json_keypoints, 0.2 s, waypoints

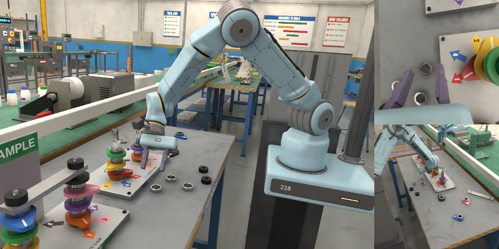R 364 -443 71, 64 7 -77, 11 -99 0, 43. Camera 1038 -144 404, -93 -26 -27, -28 96 6
{"arm": {"points": [287.2, -450.8, 163.2, 360.3, -411.1, 71.2, 367.3, -473.9, 71.3]}}

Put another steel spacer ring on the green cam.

{"arm": {"points": [293.8, -440.6, 140.6, 364.7, -396.4, 48.7, 375.0, -459.4, 48.5]}}
